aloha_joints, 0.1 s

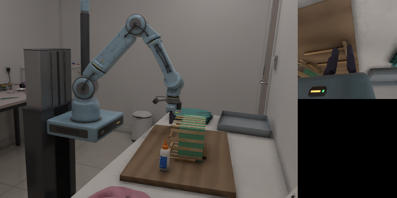R joints -18 34 -11 116 3 36 -18, 508 72 59, 0 0 -100, -12 99 0, 22. Torso joints 535. Base. Camera 823 -1197 451, -32 92 -22, 94 34 4
[-0.310, 0.600, -0.197, 2.024, 0.052, 0.625, -0.322, 0.31, 0.535, 0.000, 0.000, 0.000]

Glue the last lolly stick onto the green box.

[-0.308, 0.611, -0.195, 2.025, 0.061, 0.612, -0.314, 0.31, 0.535, 0.000, 0.000, 0.000]
